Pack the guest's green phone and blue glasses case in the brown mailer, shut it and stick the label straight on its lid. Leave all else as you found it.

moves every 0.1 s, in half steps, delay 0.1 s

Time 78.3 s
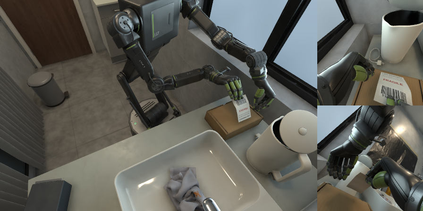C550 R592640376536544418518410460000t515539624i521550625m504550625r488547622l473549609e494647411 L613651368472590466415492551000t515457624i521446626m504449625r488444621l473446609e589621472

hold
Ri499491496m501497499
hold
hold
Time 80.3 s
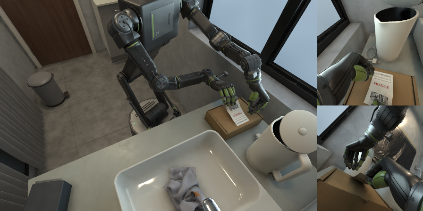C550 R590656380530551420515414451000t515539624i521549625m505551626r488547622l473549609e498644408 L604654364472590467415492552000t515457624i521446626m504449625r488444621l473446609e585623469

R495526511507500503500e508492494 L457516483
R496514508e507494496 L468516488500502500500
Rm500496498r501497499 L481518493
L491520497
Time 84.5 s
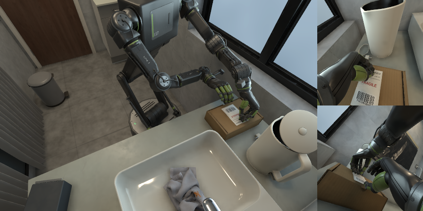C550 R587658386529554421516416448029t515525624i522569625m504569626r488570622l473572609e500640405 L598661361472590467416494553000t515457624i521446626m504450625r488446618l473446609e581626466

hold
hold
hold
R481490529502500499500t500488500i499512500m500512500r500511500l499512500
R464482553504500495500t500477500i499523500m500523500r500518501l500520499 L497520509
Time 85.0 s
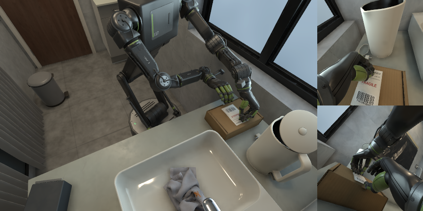C550 R587658387529554421516416448030t515524624i521570625m504570626r488570622l473573609e500641405 L598661361472590467416494553000t515457624i521446626m504450625r488446618l473446609e581626466

R450478543507502486500i500520500e468528507 L489518527
R442476515512506478500r500512499e450538507 L481520547
R436474497514506471500l500503499e435542510 L476520557r499495503
R433474490517506467500e428542512 L475520560502498503500r499495503
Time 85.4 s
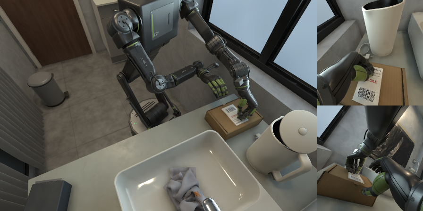C550 R576653394535556425504419442074t515502624i521592626m504592626r488590622l473592608e489648407 L595661366473590466416494553000t515457624i521446626m504450625r488443619l473446609e582630473

R433474487517506467500e429540519 L477520559r499496502
R432474485517506467500e432532517 L476520554502498503500r499496502
R433474487517506467500e434526520 L468518538r499496502
R439478488514506471500e442522517 L462518518503498505500r499496502
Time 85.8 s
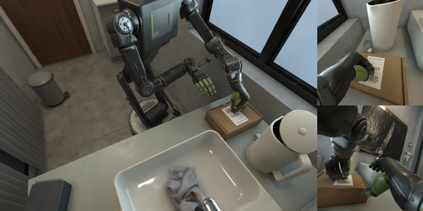C550 R562648392546555430483429432075t515501624i521592626m504592625r488592621l473594608e474656411 L591661376473590466415495553000t515457624i521446626m504450625r488440619l473446609e584636481

R461486492509504482500 L462518497r499496502
L468518478
R499498498499502498500 L488516460r500495503
L509514448r500494503
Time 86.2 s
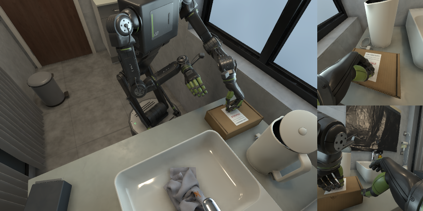C550 R555645391551554433474435428075t515501624i521592626m504592625r488592621l473594608e470657412 L585662374473590467415493552000t515457624i521446626m504450625r488443618l473446609e581635477

L521512442r499492504
L526510442r499492504
L526510446
L526510453e489464459
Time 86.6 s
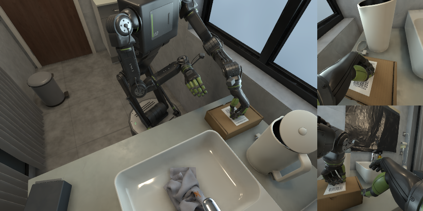C550 R555645390550553432473435429075t515501624i521592626m504592625r488592621l473594608e470657412 L590662362472590467415492552000t515457624i521446626m504452624r488446617l473446609e578628465

L524512464r499491505e498464468
L522512476r499491505e502468477
L514512488e501484490
Lr499491505e499498498
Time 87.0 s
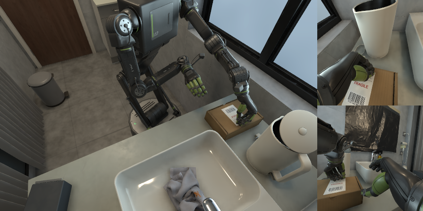C550 R555645390550553432473435429075t515501624i521592626m504592625r488592621l473594608e470657412 L594662355472590467415492552000t515457624i521446626m504452623r488447616l473446609e578621460

Ll500499500
hold
L504506502t500496499r499492503
L504480502t500506501i500493501m500490503r499488505l499493502
L504450507497498499500t500525502i501481502m499473504r499475506l498478503
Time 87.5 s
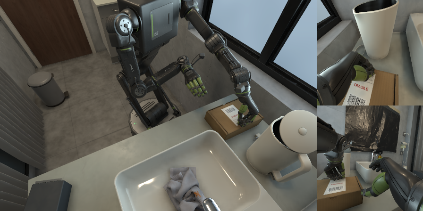C550 R555645390550554432473435429075t515501624i521592626m504592625r488592621l473594608e470657412 L595660354472590468415492552000t515458624i521445626m504449625r488442619l472443609e578620460

L508430523489498502500t500539501i501470501m500465501r500473503l498470501
L517430547486496504500t500533499i499470499r500474500l500477499
L526440564482492505500i499481498m501486499l502485496
L529448572477490506500m500491499l502491497e543528582
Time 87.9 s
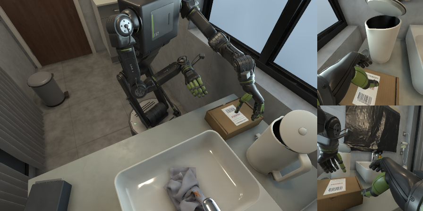C550 R555645390550553432473435429075t515501624i521592626m504592625r488592621l473594608e470657412 L598646362471586458413495549068t515495625i521411626m504414626r487410622l472413610e586624470

L532452577476490507500
L531452575476492507500
L528456570478494507500
L524460561480494506500
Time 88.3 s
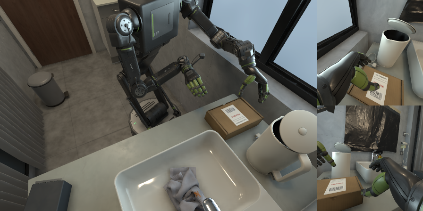C550 R555645390550554432473435429075t515501624i521592626m504592625r488592621l473594608e469657412 L605636378471576441410499544074t515498624i521409626m504409626r487408622l472407608e593629489

L515472540486494504500
L506484520
L502492506498500501500
L498496501
